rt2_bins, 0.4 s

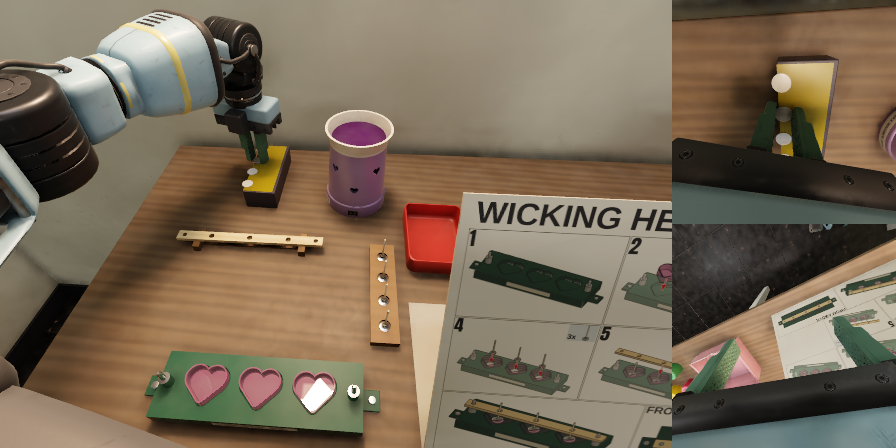R 301 -407 310, 0 0 -100, 0 100 0, 110. L 692 323 53, 2 0 -100, -7 -100 0, 19. Base. Head 16 48. Camera 211 21 451, 64 18 -74, 27 -96 0

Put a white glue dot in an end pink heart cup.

0 128 128 128 128 128 128 0 127 127 132 129 128 128 216 128 128 128 128 128
